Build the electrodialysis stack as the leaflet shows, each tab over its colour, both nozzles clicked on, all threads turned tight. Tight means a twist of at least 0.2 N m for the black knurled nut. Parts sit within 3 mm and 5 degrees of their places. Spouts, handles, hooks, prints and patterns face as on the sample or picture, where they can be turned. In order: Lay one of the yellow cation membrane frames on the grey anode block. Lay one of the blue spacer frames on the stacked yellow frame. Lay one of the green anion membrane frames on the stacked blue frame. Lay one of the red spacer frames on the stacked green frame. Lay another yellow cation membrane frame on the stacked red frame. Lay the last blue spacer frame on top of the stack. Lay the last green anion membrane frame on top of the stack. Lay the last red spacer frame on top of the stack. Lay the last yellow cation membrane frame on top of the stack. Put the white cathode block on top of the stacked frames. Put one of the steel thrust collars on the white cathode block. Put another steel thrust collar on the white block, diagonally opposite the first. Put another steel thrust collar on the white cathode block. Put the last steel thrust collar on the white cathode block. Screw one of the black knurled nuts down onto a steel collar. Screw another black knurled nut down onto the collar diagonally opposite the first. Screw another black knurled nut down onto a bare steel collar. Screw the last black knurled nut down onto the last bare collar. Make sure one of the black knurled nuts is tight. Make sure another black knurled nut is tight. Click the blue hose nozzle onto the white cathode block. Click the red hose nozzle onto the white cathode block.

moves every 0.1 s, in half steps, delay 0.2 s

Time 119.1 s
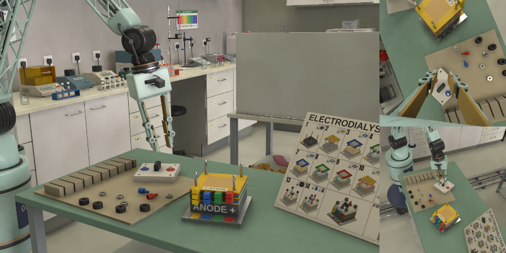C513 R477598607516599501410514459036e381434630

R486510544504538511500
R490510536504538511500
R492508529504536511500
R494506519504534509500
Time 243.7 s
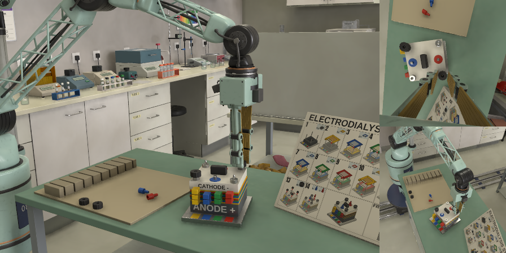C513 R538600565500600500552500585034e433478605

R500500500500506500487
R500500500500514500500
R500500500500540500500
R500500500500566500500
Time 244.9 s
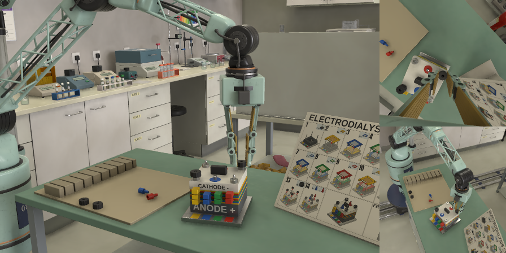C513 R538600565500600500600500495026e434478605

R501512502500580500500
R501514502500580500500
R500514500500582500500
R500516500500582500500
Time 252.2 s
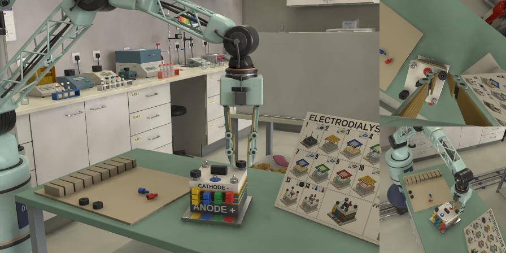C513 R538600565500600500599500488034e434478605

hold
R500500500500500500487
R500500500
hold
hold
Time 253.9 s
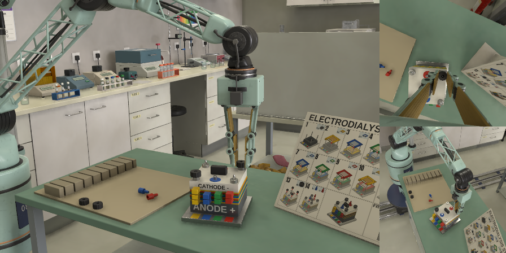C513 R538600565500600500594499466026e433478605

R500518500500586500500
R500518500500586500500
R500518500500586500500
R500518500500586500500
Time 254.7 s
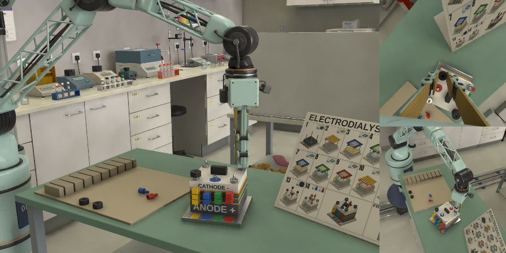C513 R538601565500600500496500400026e434478605

R500518500502586499500
R500518500500586500500
R500518500500586500500
R500518500500586500500
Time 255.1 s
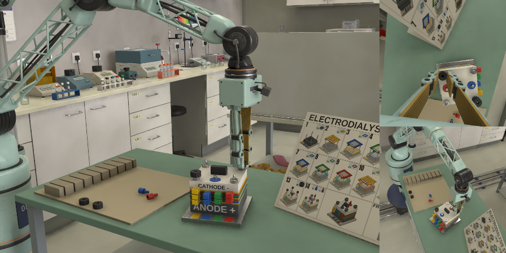C513 R538601565500600500441500419026e433478605

R500518500502582499500
R500518500502566499500
R502502499500498500490
R502500499498474501490
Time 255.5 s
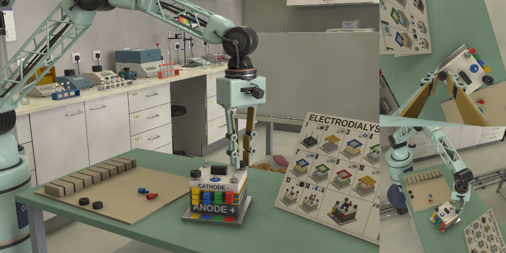C513 R538601565501600500408501462028e433478605

R502500499500484500490
hold
hold
R502506499500510500500
R500512500501520502500
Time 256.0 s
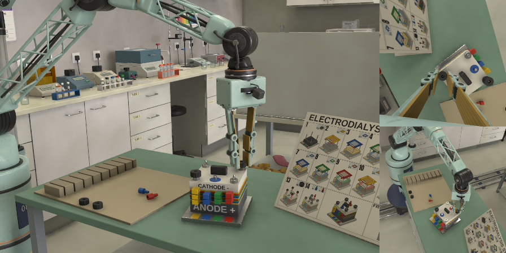C513 R538601565500600500411500455027e433478605

R502514499501528502500
R502514499501526502500
R502514499501518502500
hold
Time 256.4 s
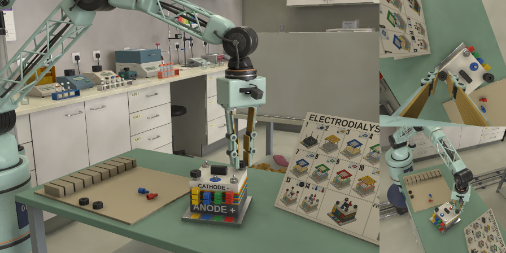C513 R538601565500600500408500462027e434478605

R500514500
hold
R500514500500508500500
R500514500500516500500
R500514500500524500500
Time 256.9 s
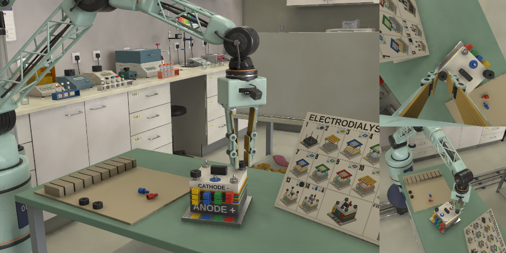C513 R538601565500600500405500469028e434478605

R500514500500528500500
R500514500500526500500
R500514500500520500500
hold
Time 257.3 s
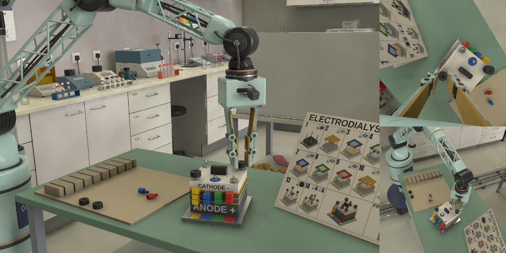C513 R538601565500600500402500480028e434478605

hold
R500512500500512500500
R500512500500522500500
R500512500500526500500
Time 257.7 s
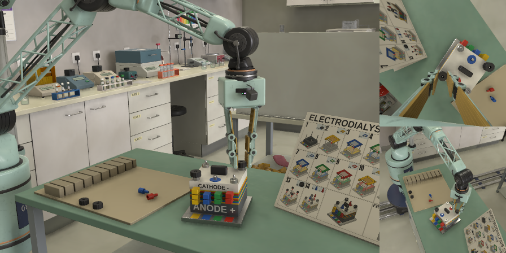C513 R538601565500600500401500485027e434478605

R500512500500524500500
R501512502500516500500
hold
hold
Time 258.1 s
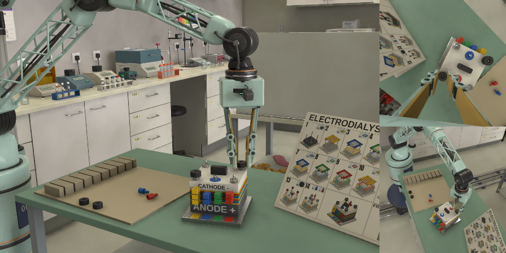C513 R538601565500600500400500500027e434478605

R500512500501510502500
R500512500501520502500
R500512500500524500500
R501512502502520499500
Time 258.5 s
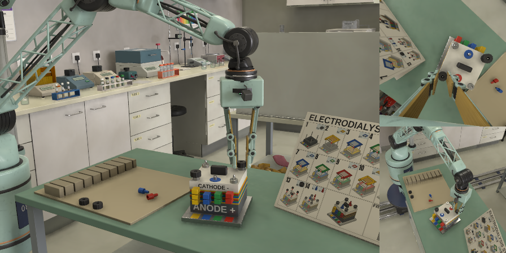C513 R538601565500600499400500506027e434478605

R500510500500514500504
R502510499
R502510499500506500500
hold
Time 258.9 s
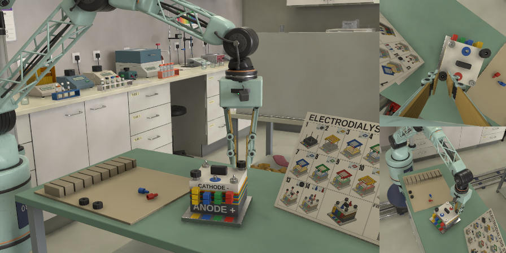C513 R538602565500600500401500515026e434478605

hold
hold
hold
R502510499500514500500
R502510499500524500500
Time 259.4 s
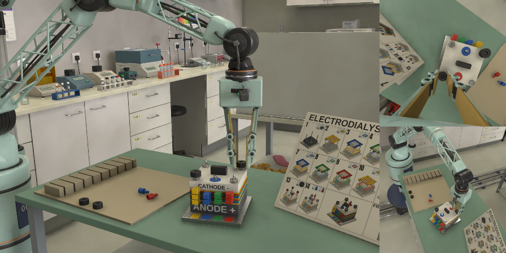C513 R538602565500600500401500516026e434478605

R500510500500528500500
R501510502500528500500
R501510502500520500500
hold
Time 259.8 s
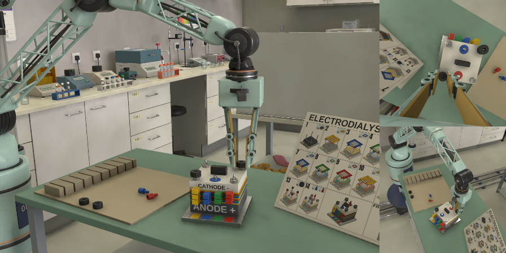C513 R538602565500600500403500526027e434478605

hold
R502506499502508499510
R502500499
hold
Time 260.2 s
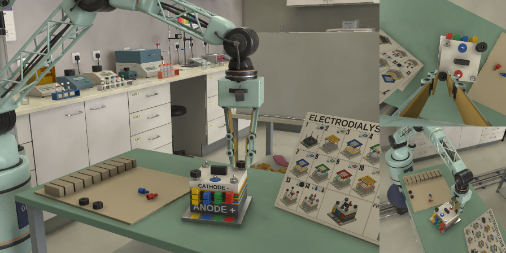C513 R538602565500600499405500530027e434478605

hold
hold
hold
hold
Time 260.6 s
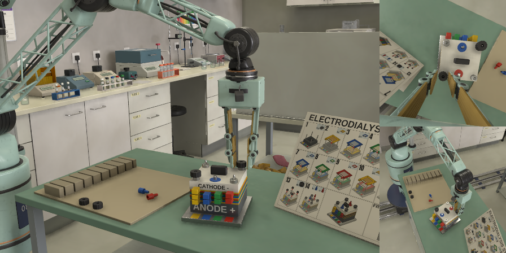C513 R538602565500600500406500533037e434478605

R500472500
R494446500500498500500
R466440500500488500500
R435460497500478500500
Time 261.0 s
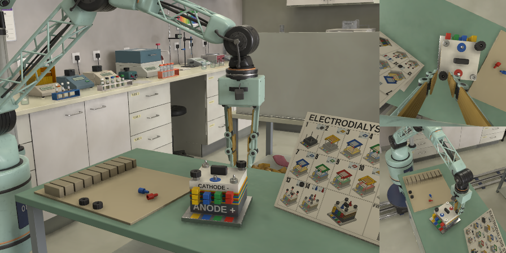C513 R538598565500600500406500533037e433478605

R404480495500468500500
R390488497500462500500
R383494497501458502500
R383494495501460504500
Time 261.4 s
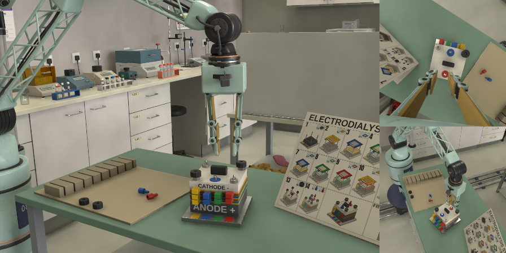C513 R523591564501600500401501516037e423467606

R383498495500460504500
R383502495500460504500
R383508495500458504500
R385518496501458504503
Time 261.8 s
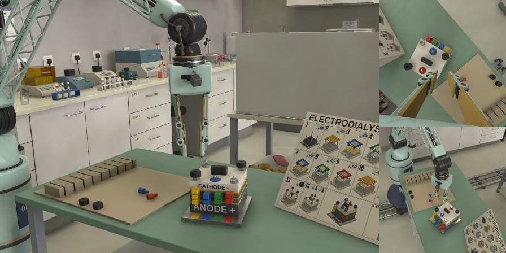C513 R499591563502600499401502487037e406452608

R385528496502458506500
R389536495500460506500
R391540494500460504500
R389540495500460504500
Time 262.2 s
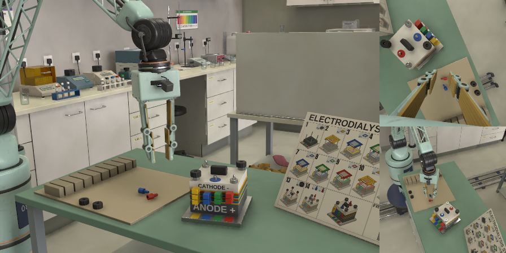C513 R476595562502600500409502458040e391443609

R389540495500460504500
R392542496500460504500
R394540497500460504500
R398538496500460504500
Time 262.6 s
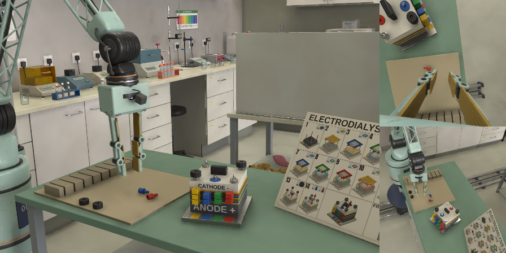C513 R456602561502600500423501437040e381439608

R421536495500468504500
R445536497500478504500
R468542499500488504500
R478546500
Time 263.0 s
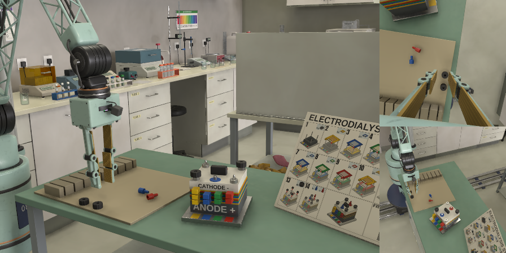C513 R435611559502600500444501417040e374436606

R491536499
R497516499
R500504500
hold
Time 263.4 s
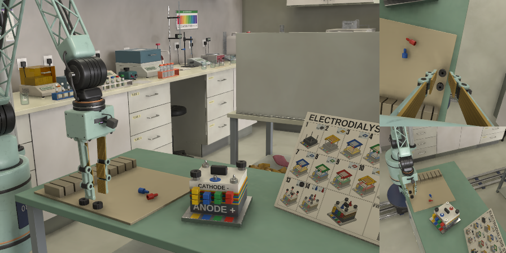C513 R431619559500600500447500415040e376439602

hold
hold
R501518502500500500497
R501534502
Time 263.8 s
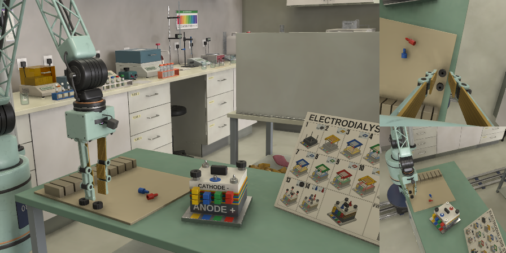C513 R431619559500600500447500415040e377439602

R501542502
R498534501
R500520500
hold
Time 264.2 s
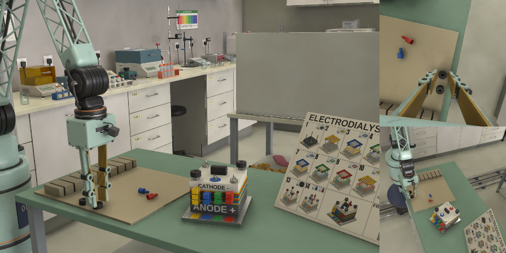C513 R431625560499600500447500415037e381441599

hold
R500498500499500498487
hold
hold
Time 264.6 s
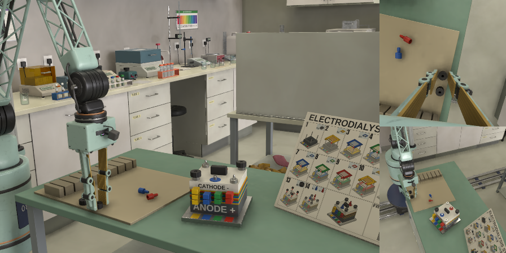C513 R431627560500600500447500415037e382443598

hold
hold
R500500500500500500496
hold
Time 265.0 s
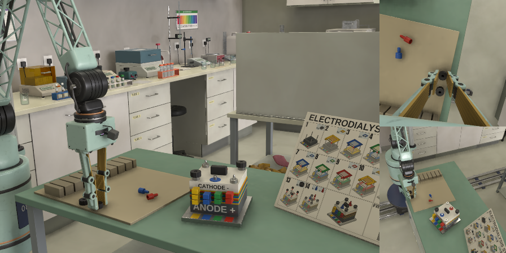C513 R431627560500600500447500415027e382442598

hold
R502474499
R506450498500498500500
R528436494500488500500
R555444488501476502500
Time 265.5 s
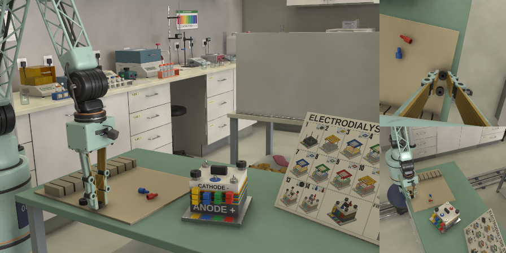C513 R431626559501600500447500415026e381442599

R579448483501468502500
R591450481500464500500
R597450479499460498500
R599452478499460498500
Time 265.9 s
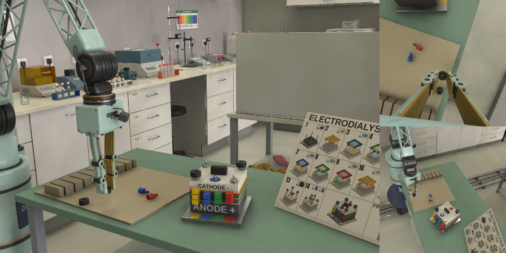C513 R441613558500600500460500409026e379439603

R597452479501460497500
R597452479501460497500
R597452479499460498500
R597454479499462496500
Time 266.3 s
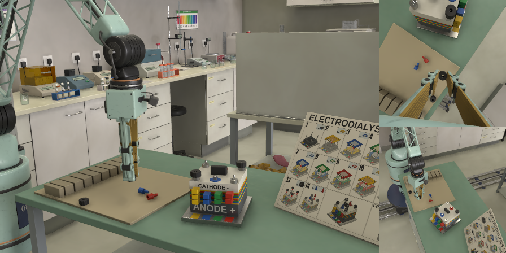C513 R458604554499600500483500401026e386442604

R595462479499462496500
R593468480500460496500
R593476480499460498500
R592484478499460498500
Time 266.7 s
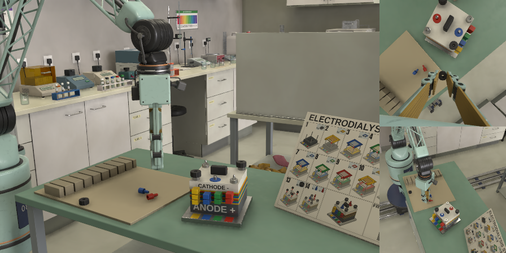C513 R479593549499600500514500401026e394447602

R591492481499460498500
R589496481500460496500
R589500481500462496500
R587504480499462496500
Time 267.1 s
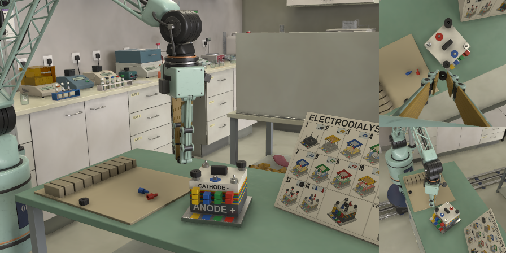C513 R498589546498600500541501409026e406456599

R587504480499460496500
R585504481499460496500
R573504483499464496500
R557510487499468496500
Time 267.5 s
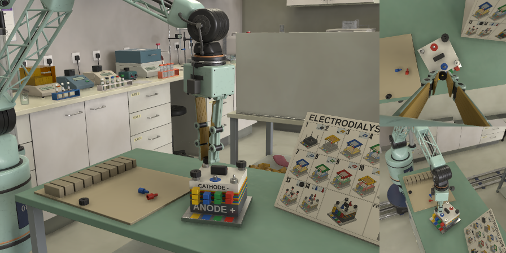C513 R515589542499600501565501424026e418467595

R540522492499480496500
R529534493
R516530496
R506514500
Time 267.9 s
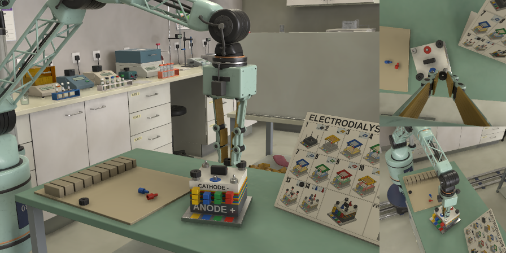C513 R528591539499600500580501440026e427477592

R500504500
R500500500
hold
hold
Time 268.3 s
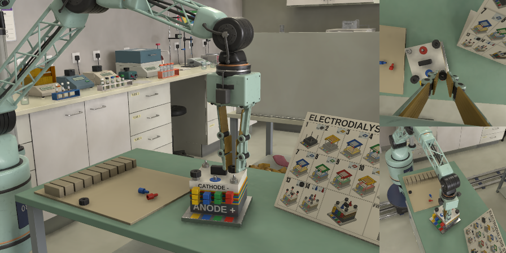C513 R530595539500600500580500440026e429479591

R501506502
R503514501
R503516501
R500514500
R500510500
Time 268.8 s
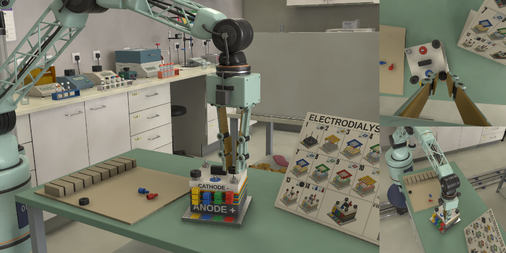C513 R530596539500600500580500440026e429479591

R500512500
hold
hold
hold
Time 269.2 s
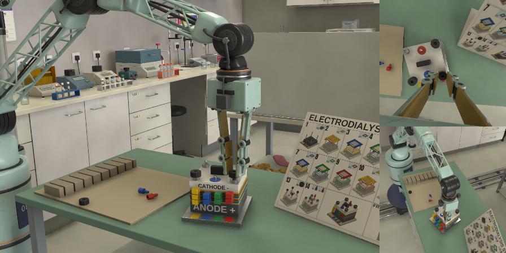C513 R530599539500600500580500440026e430480591

R500500500500504500500
R500500500500514500500
R500500500500538500500
R500500500500564500500
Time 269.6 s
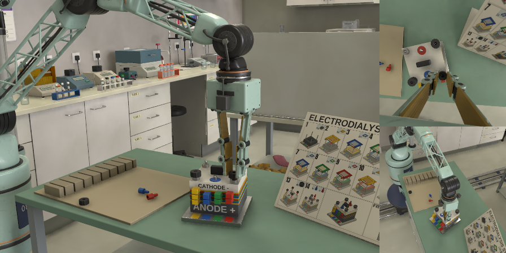C513 R530599539500600500579500439026e430480591

R499500498500578500500
R500500500500578500500
R500500500500578500500
R500500500500578500500
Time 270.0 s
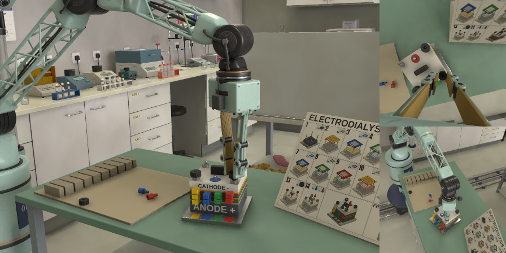C513 R530599539500600500550500413026e430480591

R500500500500580500500
R500500500500580500500
R500500500500580500500
R500500500500578500500
